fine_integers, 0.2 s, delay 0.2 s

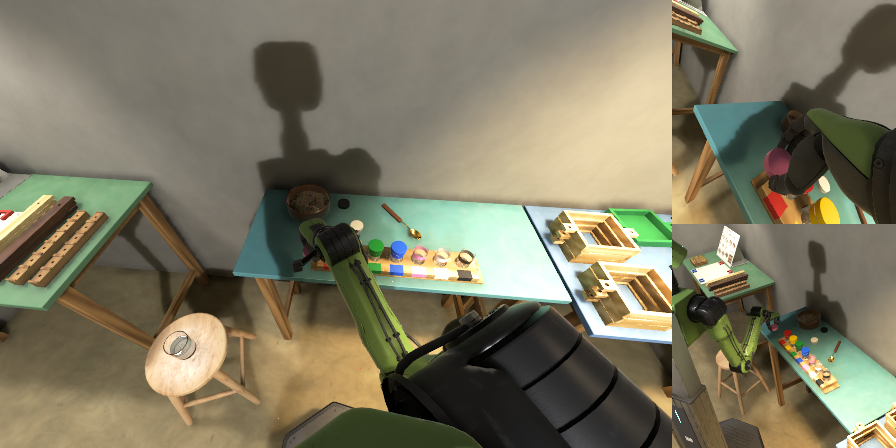R 505 -186 127, 15 -1 -99, 98 -10 15, 38, tips 16 17 124, 24 71 125, 6 70 125, -10 42 56. Base. Head -30 49. Camera 118 -39 701, 57 -33 -75, -50 -87 0
50545,-18624,12692,22439,20317,1594,3805,1567,1746,12445,2392,7066,12534,593,7035,12548,-985,4211,5598,0,0,0,-5246,8549

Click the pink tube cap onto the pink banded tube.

43600,-25220,12524,23458,18107,2037,2356,1738,4134,11941,2240,6012,12244,570,5778,12142,-983,4215,5590,3,-1,2,-5234,8550
